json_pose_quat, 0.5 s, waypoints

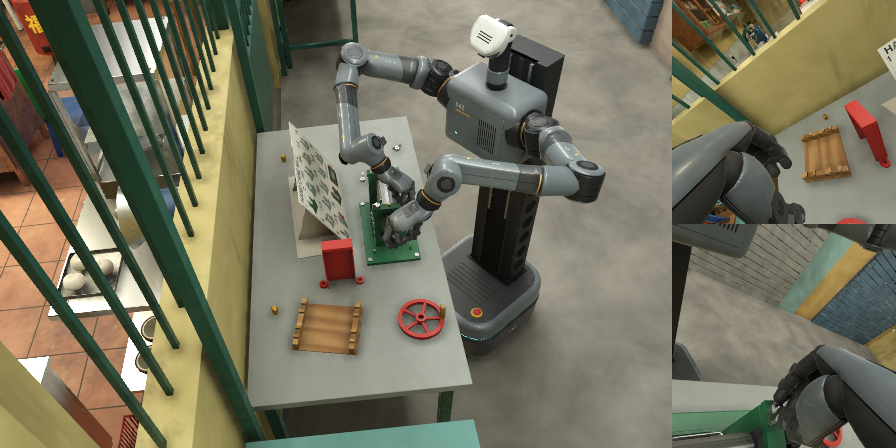R 436 -16 215, 1 -1 -100, -37 93 -1, 0, tips 14 43 120, 25 60 123, 6 55 121, -14 43 57. L 628 200 360, 0 0 -100, -93 37 0, 42, tips 17 -17 124, 26 -76 125, 6 -76 124, -13 -40 67. Base. Camera 1339 970 1547, -38 -57 -73, -78 62 -9
{"right": {"position": [0.436, -0.016, 0.215], "rotation": [0.004, -0.186, 0.983, -0.004], "gripper": 0.000, "thumb": [0.014, 0.043, 0.120], "index": [0.025, 0.060, 0.123], "middle": [0.006, 0.055, 0.121], "ring": [-0.014, 0.043, 0.057]}, "left": {"position": [0.628, 0.200, 0.360], "rotation": [0.002, -0.563, 0.827, 0.000], "gripper": 0.042, "thumb": [0.017, -0.017, 0.124], "index": [0.026, -0.076, 0.125], "middle": [0.006, -0.076, 0.124], "ring": [-0.013, -0.040, 0.067]}, "base": [0.000, 0.000, 0.000]}

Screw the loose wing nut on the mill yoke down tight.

{"right": {"position": [0.434, -0.016, 0.212], "rotation": [0.004, 0.021, 1.000, -0.002], "gripper": 0.006, "thumb": [0.017, 0.037, 0.121], "index": [0.025, 0.060, 0.124], "middle": [0.006, 0.060, 0.123], "ring": [-0.014, 0.043, 0.056]}, "left": {"position": [0.628, 0.202, 0.360], "thumb": [0.017, -0.018, 0.124]}, "base": [0.000, 0.000, -0.001]}
